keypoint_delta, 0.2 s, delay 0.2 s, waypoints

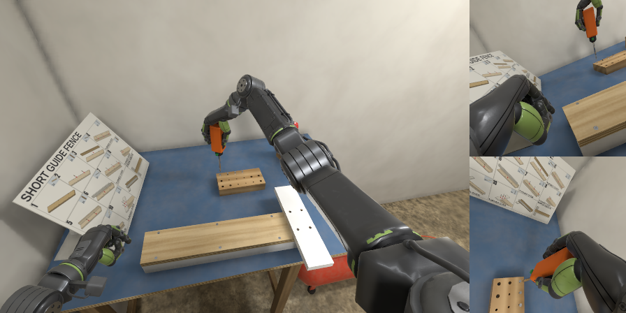R -62 435 623, -2 100 0, -95 -2 30, 35, tips 15 22 124, 21 71 125, 4 71 125, -12 70 121, -28 67 110. L -285 539 310, 28 83 48, 16 46 -88, 0, tips 21 -44 80, 17 -48 124, 6 -44 75, -10 -40 66, -22 -38 59. Base. Camera 1447, 0 63 78, 100 0 0

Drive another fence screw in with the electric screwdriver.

R499511499486499505515499496t502547478i499472490m501484494r501493498l500502500 L500500500t500500500i499500500m500501500r500500500l501500501 B500500500
